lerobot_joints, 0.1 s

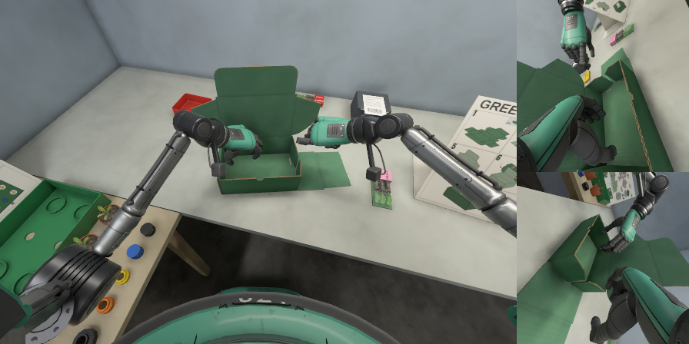R joints 31 48 -38 101 76 -47 -71, 533 -154 111, 53 4 -85, 6 99 8, 34, tips 16 11 116, 16 77 108, 6 43 74, -10 40 66, -21 39 60. L joints 23 18 -27 102 38 -72 -38, 495 57 86, 21 8 -97, -41 91 -2, 57, tips 15 -11 124, 21 -83 125, 4 -83 126, -12 -83 121, -28 -86 109. Torso joints 304. Base. Head 1 51. Camera 104 2 569, 58 2 -81, 2 -100 0
{"right_j1.pos": 31.4, "right_j2.pos": 47.9, "right_j3.pos": -38.0, "right_j4.pos": 100.7, "right_j5.pos": 75.6, "right_j6.pos": -46.9, "right_j7.pos": -71.3, "right_grip.pos": 36, "right_thumb_x.pos": 15.5, "right_thumb_y.pos": 10.8, "right_thumb_z.pos": 115.6, "right_index_x.pos": 16.4, "right_index_y.pos": 76.9, "right_index_z.pos": 108.0, "right_middle_x.pos": 5.8, "right_middle_y.pos": 43.4, "right_middle_z.pos": 74.2, "right_ring_x.pos": -10.0, "right_ring_y.pos": 40.1, "right_ring_z.pos": 66.2, "right_little_x.pos": -21.4, "right_little_y.pos": 39.2, "right_little_z.pos": 59.7, "left_j1.pos": 23.3, "left_j2.pos": 18.1, "left_j3.pos": -27.3, "left_j4.pos": 102.3, "left_j5.pos": 37.9, "left_j6.pos": -72.3, "left_j7.pos": -37.8, "left_grip.pos": 59, "left_thumb_x.pos": 14.5, "left_thumb_y.pos": -10.9, "left_thumb_z.pos": 124.0, "left_index_x.pos": 21.0, "left_index_y.pos": -82.9, "left_index_z.pos": 125.2, "left_middle_x.pos": 3.6, "left_middle_y.pos": -82.9, "left_middle_z.pos": 125.5, "left_ring_x.pos": -12.1, "left_ring_y.pos": -83.4, "left_ring_z.pos": 121.3, "left_little_x.pos": -27.7, "left_little_y.pos": -85.6, "left_little_z.pos": 109.3, "t1.pos": 303.8, "forward.pos": 0.0, "left.pos": 0.0, "turn_left.pos": 0.0, "pan.pos": 1.4, "tilt.pos": 50.7}

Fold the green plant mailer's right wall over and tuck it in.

{"right_j1.pos": 32.5, "right_j2.pos": 48.2, "right_j3.pos": -36.9, "right_j4.pos": 96.0, "right_j5.pos": 80.2, "right_j6.pos": -50.7, "right_j7.pos": -69.4, "right_grip.pos": 31, "right_thumb_x.pos": 16.0, "right_thumb_y.pos": 15.7, "right_thumb_z.pos": 108.2, "right_index_x.pos": 16.4, "right_index_y.pos": 76.9, "right_index_z.pos": 107.3, "right_middle_x.pos": 5.8, "right_middle_y.pos": 43.3, "right_middle_z.pos": 74.1, "right_ring_x.pos": -9.9, "right_ring_y.pos": 39.9, "right_ring_z.pos": 66.5, "right_little_x.pos": -21.1, "right_little_y.pos": 39.3, "right_little_z.pos": 59.6, "left_j1.pos": 23.2, "left_j2.pos": 16.8, "left_j3.pos": -27.8, "left_j4.pos": 100.1, "left_j5.pos": 37.1, "left_j6.pos": -71.8, "left_j7.pos": -36.4, "left_grip.pos": 59, "left_thumb_x.pos": 14.5, "left_thumb_y.pos": -10.8, "left_thumb_z.pos": 124.0, "left_index_x.pos": 20.9, "left_index_y.pos": -82.9, "left_index_z.pos": 125.2, "left_middle_x.pos": 3.7, "left_middle_y.pos": -83.0, "left_middle_z.pos": 125.6, "left_ring_x.pos": -12.1, "left_ring_y.pos": -83.5, "left_ring_z.pos": 121.3, "left_little_x.pos": -27.7, "left_little_y.pos": -85.6, "left_little_z.pos": 109.3, "t1.pos": 303.8, "forward.pos": 0.0, "left.pos": 0.0, "turn_left.pos": 0.0, "pan.pos": 1.4, "tilt.pos": 50.7}
